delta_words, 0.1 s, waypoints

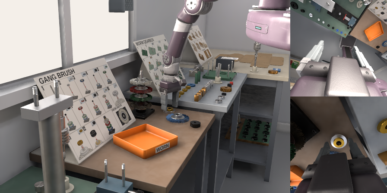R 120 467 1400, -1 100 0, 73 0 68, 62. L -44 8 626, 0 100 0, 11 0 99, 94. Base. Camera 497, 0 29 96, 100 -1 0

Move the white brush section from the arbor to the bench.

R left 10 up 90 near 10 tipaway 0 L up 1 near 1 tipaway 0 B500500500
